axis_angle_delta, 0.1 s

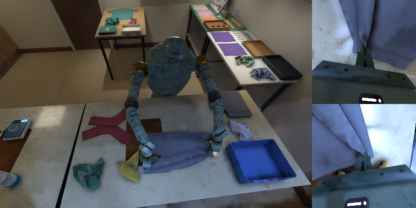R 759 -284 27, 27 -6 -96, 94 -20 27, 3. L 727 149 33, 14 -3 -99, -96 22 -14, 3. Base. Camera 994 -267 981, -60 10 -79, 18 98 -1

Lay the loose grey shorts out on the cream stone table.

right position: 0.1 -0.1 0.0; rotation: -0.74 -0.40 -0.53 0.3; gripper: 0.0
left position: 0.1 0.0 -0.1; rotation: 0.89 -0.42 -0.19 0.2; gripper: 0.0
base: 0.0 0.0 0.0
